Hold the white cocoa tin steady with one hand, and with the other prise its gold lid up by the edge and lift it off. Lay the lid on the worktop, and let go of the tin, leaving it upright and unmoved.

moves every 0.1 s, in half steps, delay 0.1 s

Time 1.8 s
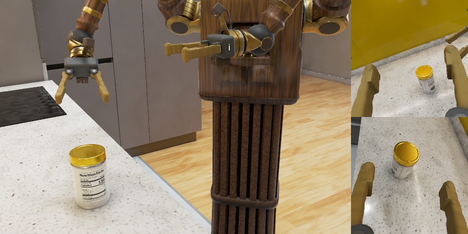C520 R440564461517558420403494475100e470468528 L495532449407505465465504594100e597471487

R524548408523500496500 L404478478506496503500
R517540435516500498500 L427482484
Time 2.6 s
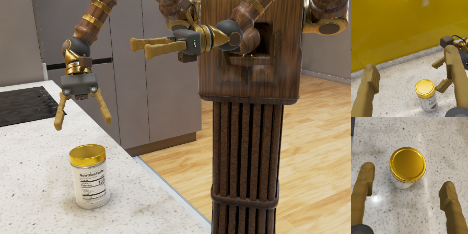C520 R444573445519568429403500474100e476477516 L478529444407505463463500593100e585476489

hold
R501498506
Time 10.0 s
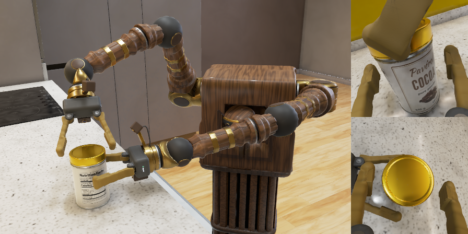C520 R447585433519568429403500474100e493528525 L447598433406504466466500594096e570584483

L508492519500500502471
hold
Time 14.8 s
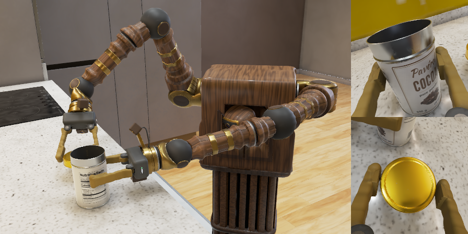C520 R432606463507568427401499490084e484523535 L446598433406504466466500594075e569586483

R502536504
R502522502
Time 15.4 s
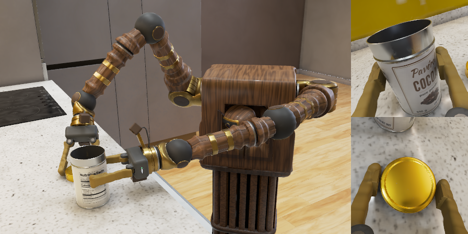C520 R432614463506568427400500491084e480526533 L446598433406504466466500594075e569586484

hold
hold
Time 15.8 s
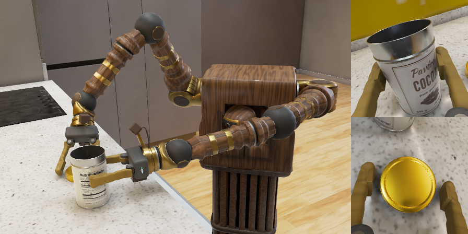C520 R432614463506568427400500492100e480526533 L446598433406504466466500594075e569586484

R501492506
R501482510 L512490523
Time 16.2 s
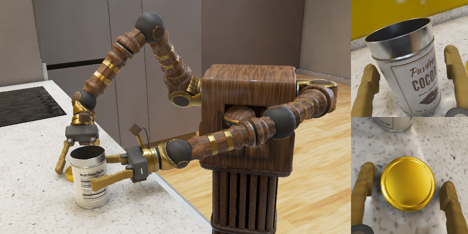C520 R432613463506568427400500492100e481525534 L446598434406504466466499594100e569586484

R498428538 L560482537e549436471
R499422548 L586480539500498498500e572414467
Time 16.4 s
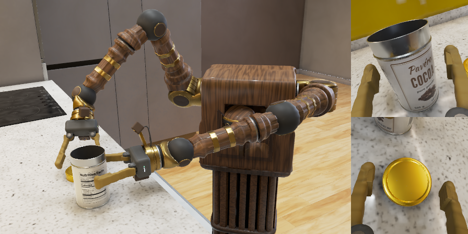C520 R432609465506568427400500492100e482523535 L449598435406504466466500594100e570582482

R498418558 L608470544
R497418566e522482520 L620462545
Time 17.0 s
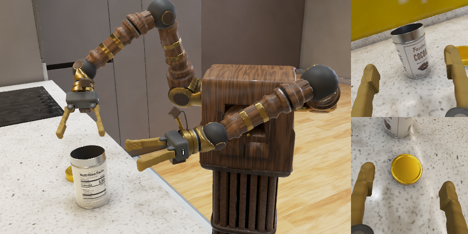C520 R431592477506568427400500492100e489516546 L472591443407505465464500593100e591557477

L509488509500500500500
L503494508
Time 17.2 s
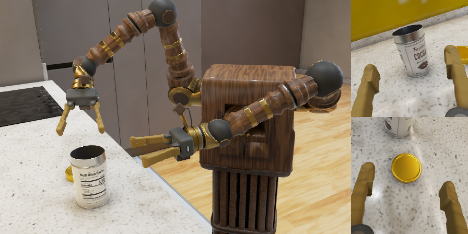C520 R431591478506568427400500492100e490515547 L474590443407505465465500594100e593555477

R500498504
hold
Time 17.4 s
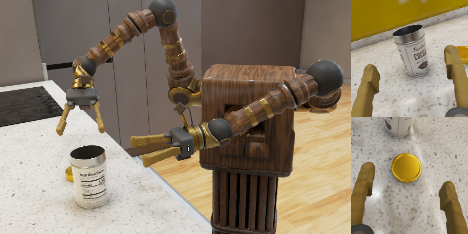C520 R431591478506568427400500492100e490515547 L474590443407505464464500593100e594554478

hold
hold
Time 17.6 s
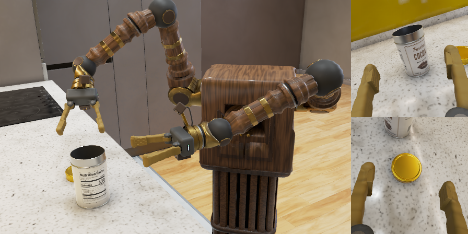C520 R431591478506568427400500492100e490515547 L474590444407505464464500593100e594554478

hold
hold
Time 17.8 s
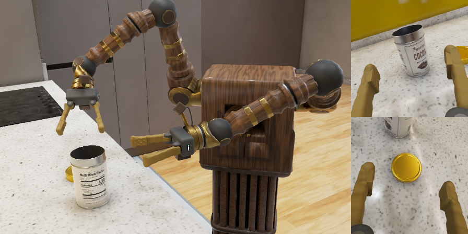C520 R431591478506568427400500492100e490515547 L474590444407505464464500593100e594554478

hold
hold
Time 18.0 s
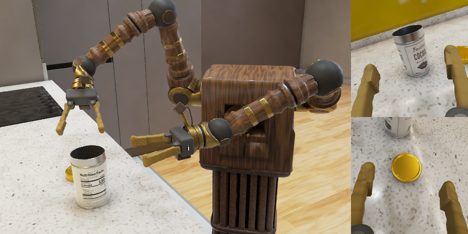C520 R431591478506568427400500492100e490515547 L474590444407505464464500593100e594554478

hold
hold
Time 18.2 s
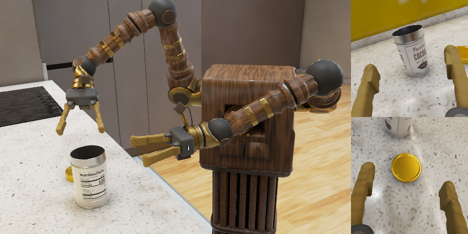C520 R431591478506568427400500492100e490515547 L474590444407505464464500593100e594554478

done
